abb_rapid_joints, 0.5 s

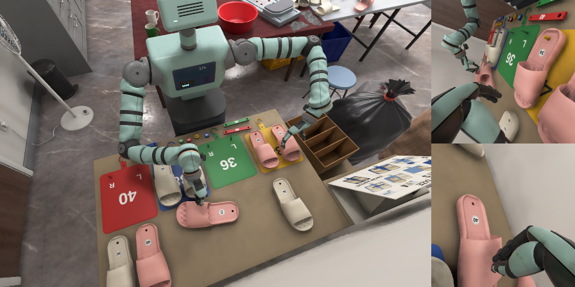R joints 55 34 -37 102 58 -110 65, 577 -137 904, 10 -29 -95, 96 28 2, 0, tips 12 34 105, 18 44 106, 4 48 106. L joints 37 92 -39 105 140 -53 -77, 479 345 926, 42 -1 -91, -1 100 -1, 81, tips 13 15 101, 18 -93 102, 4 -94 103. Torso joints 222. Base. Camera 804 -139 1715, -48 16 -86, 32 95 0
T_ROB_R: MoveAbsJ [55.3,33.6,-37.3,102.2,57.7,-110.5,65.0], vmax, fine, tool0;
T_ROB_R: g_MoveTo 0.0;
T_ROB_R: Set_thumb [12.3,33.9,105.0];
T_ROB_R: Set_index [17.6,44.0,105.9];
T_ROB_R: Set_middle [3.7,48.2,105.5];
T_ROB_L: MoveAbsJ [37.5,92.3,-38.6,105.1,139.9,-53.2,-76.7], vmax, fine, tool0;
T_ROB_L: g_MoveTo 80.6;
T_ROB_L: Set_thumb [12.9,14.6,100.9];
T_ROB_L: Set_index [18.0,-93.2,101.7];
T_ROB_L: Set_middle [3.9,-94.1,102.7];
Set_torso [221.8];
Set_base [0.0,0.0,0.0];

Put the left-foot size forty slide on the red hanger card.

T_ROB_R: MoveAbsJ [69.4,14.4,-40.3,69.4,47.8,-124.1,85.7], vmax, fine, tool0;
T_ROB_R: g_MoveTo 58.3;
T_ROB_R: Set_thumb [12.3,1.6,104.2];
T_ROB_R: Set_index [17.7,77.4,105.1];
T_ROB_R: Set_middle [3.7,77.9,105.0];
T_ROB_L: MoveAbsJ [37.5,92.5,-38.6,105.4,139.8,-53.1,-76.6], vmax, fine, tool0;
T_ROB_L: Set_thumb [13.1,14.7,100.9];
T_ROB_L: Set_index [18.0,-93.8,102.1];
T_ROB_L: Set_middle [3.9,-94.9,102.2];
Set_base [0.0,-0.2,0.0];
